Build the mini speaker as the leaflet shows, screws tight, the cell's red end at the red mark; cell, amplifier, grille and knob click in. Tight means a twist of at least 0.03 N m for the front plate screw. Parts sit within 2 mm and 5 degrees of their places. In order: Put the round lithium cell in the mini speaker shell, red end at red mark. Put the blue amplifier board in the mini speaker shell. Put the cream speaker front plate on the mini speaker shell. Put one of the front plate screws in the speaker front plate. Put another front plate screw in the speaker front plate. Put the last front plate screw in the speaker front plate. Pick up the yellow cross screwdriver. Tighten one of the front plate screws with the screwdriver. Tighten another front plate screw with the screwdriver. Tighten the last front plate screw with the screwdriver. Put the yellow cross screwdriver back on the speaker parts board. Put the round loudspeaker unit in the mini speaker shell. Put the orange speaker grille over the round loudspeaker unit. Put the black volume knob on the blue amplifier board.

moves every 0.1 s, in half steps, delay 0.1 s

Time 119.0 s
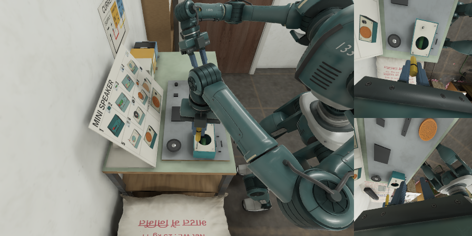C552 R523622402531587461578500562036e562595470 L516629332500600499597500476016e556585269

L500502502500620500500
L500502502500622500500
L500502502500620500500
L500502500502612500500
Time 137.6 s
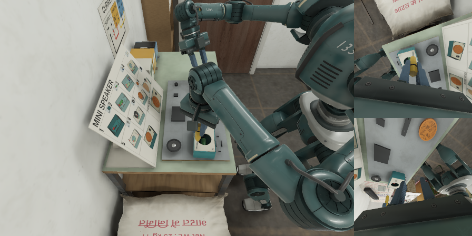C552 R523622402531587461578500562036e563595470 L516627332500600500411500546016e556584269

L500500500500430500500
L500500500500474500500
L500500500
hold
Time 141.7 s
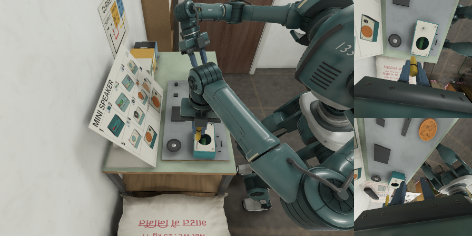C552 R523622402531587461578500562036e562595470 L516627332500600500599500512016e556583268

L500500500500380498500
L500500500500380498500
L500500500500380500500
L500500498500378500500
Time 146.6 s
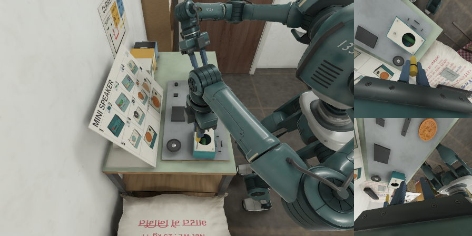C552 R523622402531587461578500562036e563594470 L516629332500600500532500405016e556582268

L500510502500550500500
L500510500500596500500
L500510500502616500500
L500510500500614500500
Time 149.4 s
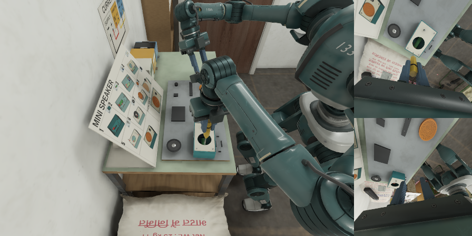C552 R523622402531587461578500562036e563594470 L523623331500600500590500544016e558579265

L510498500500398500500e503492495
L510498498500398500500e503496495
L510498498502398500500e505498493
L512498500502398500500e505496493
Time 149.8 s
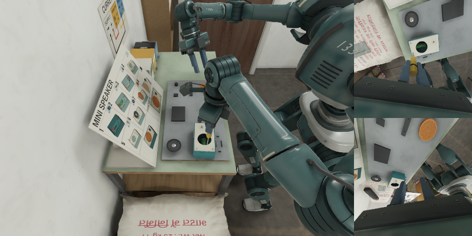C552 R523622402531587461578500562036e563594470 L525623331500600500535500594016e559578264

Re500506498 L510498500500396498500
L510500498500396498500
L510502498500396498500
L510502498500398500500
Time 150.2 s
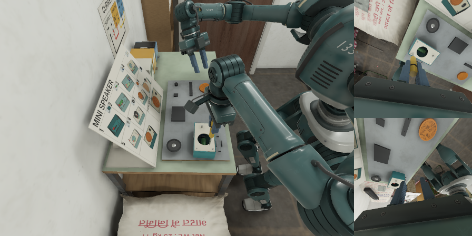C552 R523622402531587461578500562036e563595470 L528623331500600500461500592016e560577263

L510504498500398500500
L510506500500400500500e505494493
L510508500500410500500
L508508501502426500500
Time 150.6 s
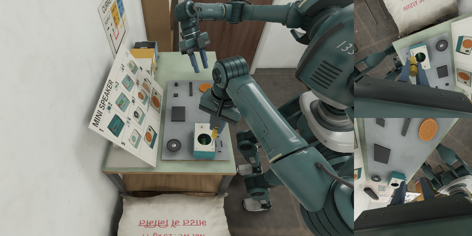C552 R523622402531587461578500562036e563595470 L530624331500600500409500541016e560577262

L504512499502448500500
L502514500500468498500
L502510500
L500504500500496500500
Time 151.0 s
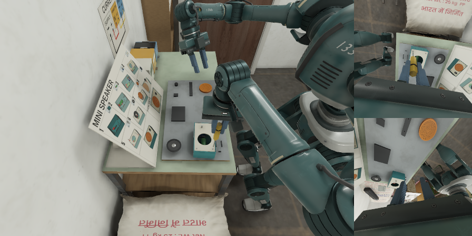C552 R523622402531587461578500562036e563595470 L531626331500600500400500509016e561578262

hold
hold
L500504500
L500510498
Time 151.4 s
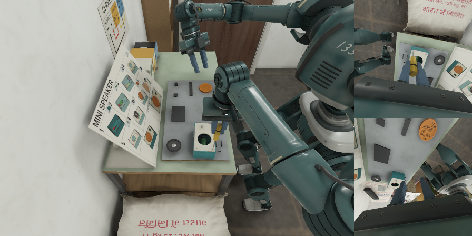C552 R523622402531587461578500562036e563595470 L531626331500600500400500508016e561578262

L500512498
L500510500500508500500
L498506500500550500500
L500504500500594500500
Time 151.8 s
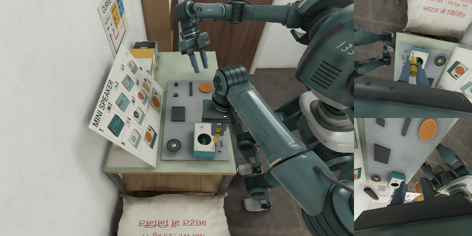C552 R523622402531587461578500562036e563595470 L531628331500600500401500514016e561579262

L500504498500614500500
L500504498500620502500e503498495
L498502500500620502500
L498502500498622502500
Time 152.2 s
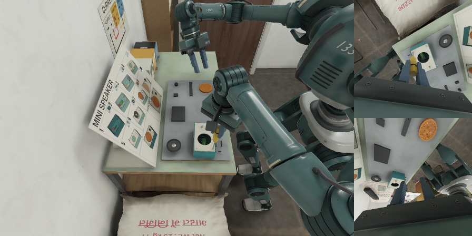C552 R523622402531587461578500562036e563594470 L531628330500600501444499583016e561579261

L498502500498622502500
L498502500500620502500
L498502500500618502500
L498502500500620502500
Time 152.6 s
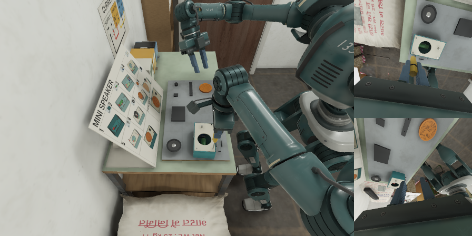C552 R523622402531587461578500562036e563595470 L531628330500600500518500598016e561580262

L498502500500620502500
L498502500500620502500e498498500
L498502500500620502500
L498502502500620502500
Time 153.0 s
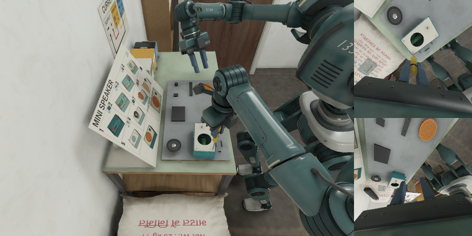C552 R523622402531587461578500562036e563595470 L531628330500600500588500548016e561580262

L498502502500620502500
L498502502500620500500
L498502502500620500500e498498500
L500502502500622502500
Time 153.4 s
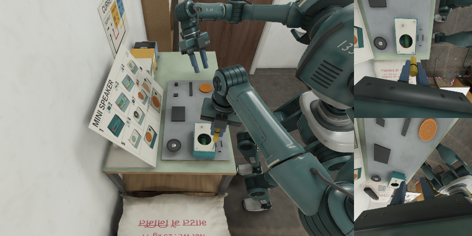C552 R523622402531587461578500562036e563595470 L530628331500600500588499452016e560580262

L500502502500620502500
L500502500500620500500
L498502500500620500500
L500500500500612500500
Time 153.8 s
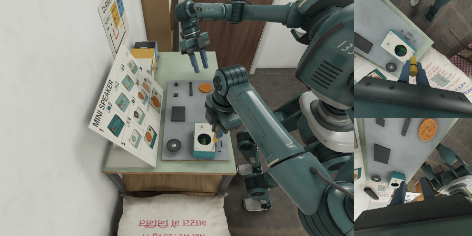C552 R523622402531587461578500562036e563595470 L531628331500600500530500405016e561581262

L500496500500570500500
L500490500500518500500
L500490500500456500500e500490498
L500496502500408500500e502488500
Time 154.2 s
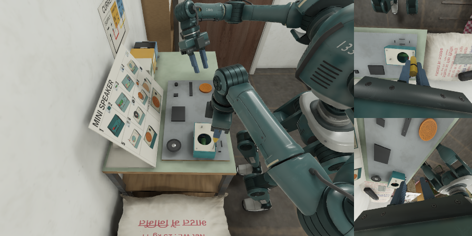C552 R523622402531587461578500562036e563595470 L530628331500600500479500402016e561581262

L500500502502386500500
L498500500502380500500
L498498498502380500500
L500500498500380500500
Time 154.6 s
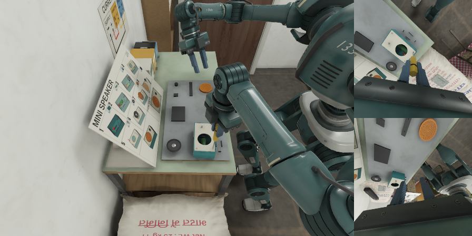C552 R523622402531587461578500562036e563595470 L530627331500600500561500421016e561580262

L500500500500380500500
L500500500500382500500e500494500
L500500500502380500500
L500500500502380500500
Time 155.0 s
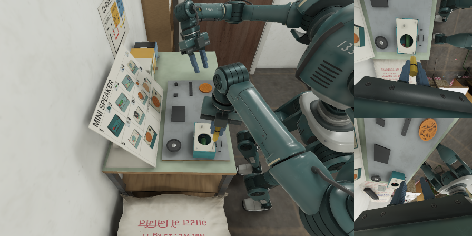C552 R523622402531587461578500562036e563595470 L530627331500600500599500486016e561580262

L500500500502380500500
L500498498500380500500e502492500
L502500498500380498500
L500500500502382498500
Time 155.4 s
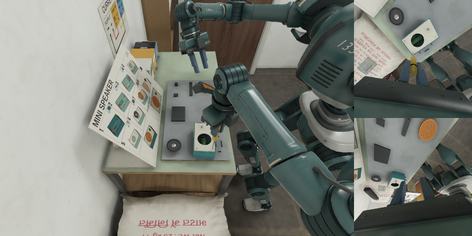C552 R523622402531587461578500562036e563595470 L530627330499600500565500576016e561579262

L500498500502380500500
L500500500500378500500
L500500500500380500500
L500500500500380498500e500492500
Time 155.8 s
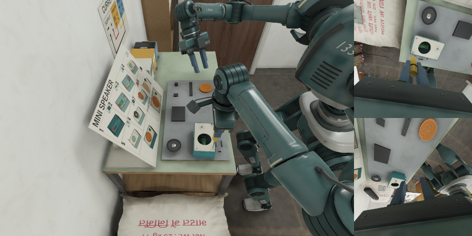C552 R523622402531587461578500562036e563595470 L530627330500600500493500600016e561579261

L502500500500382498500
L502500502500380500500
L502500502500380500500
L500500500502388500500
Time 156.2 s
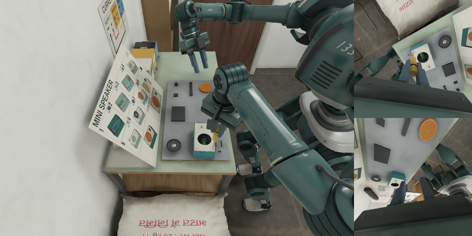C552 R523622402531587461578500562036e563595470 L531627330500600500419500559016e561578262

L500500500502428500500
hold
hold
hold
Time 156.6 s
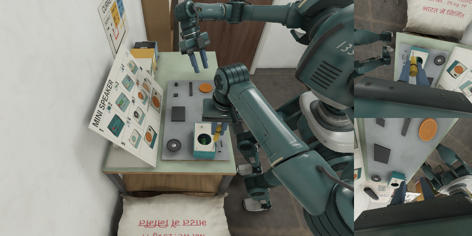C552 R523622402531587461578500562036e563595470 L531627330500600500400500508016e561578261

L500506500
L500512500498508500500
L500510500498548500500e498500502
L498504500500592500500e500498500
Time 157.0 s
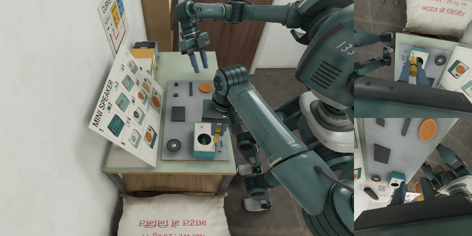C552 R523622402531587461578500562036e563595470 L531629331500600500401500515016e561578262

L498502498500614500500
L498502498500618500500
L500502500500620500500
L500502500498620502500
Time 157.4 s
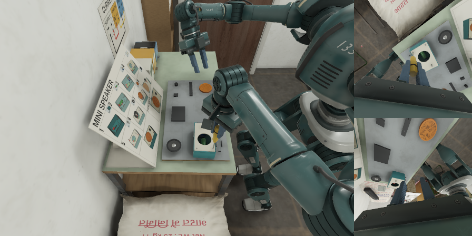C552 R523622402531587461578500562036e563595470 L531629331501600500453500588016e561579262

L498502500500622502500e502498498
L498502498500620500500
L498502500500620500500
L498502500500620502500
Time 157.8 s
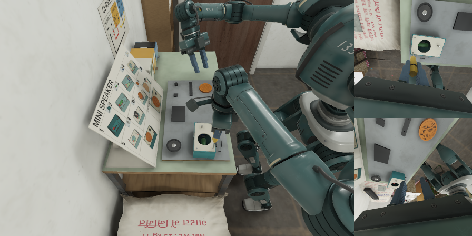C552 R523622402531587461578500562036e563595470 L530629331501600500539500592016e561579262

L498502500500620502500
L498502500500622502500
L498502500500620502500
L498502500500620502500e500498502
